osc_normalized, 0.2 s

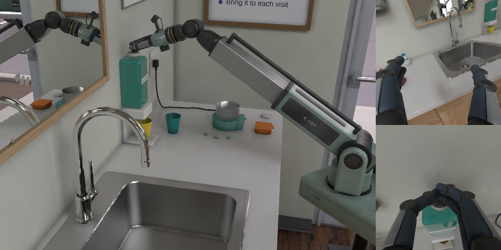R 512 -834 385, 58 -74 -35, -78 -62 0, 0, tips 0 -5 144, 12 4 146, -12 3 146. L 662 204 186, 51 -86 -7, -83 -47 -31, 126, tips 0 75 145, 12 -74 147, -12 -74 147. Camera 1155 544 754, -49 -77 -41, -85 53 2

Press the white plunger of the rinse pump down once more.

[0.000, 0.001, -0.022, 0.000, 0.000, 0.000, 1.00, 0.000, 0.000, 0.000, 0.000, 0.000, 0.000, 0.000, 0.000, 0.000, 0.000, 0.000, 0.000, 0.000, 0.000, 0.000, -1.00, 0.000, 0.000, 0.000, 0.000, 0.000, 0.000, 0.000, 0.000, 0.000]
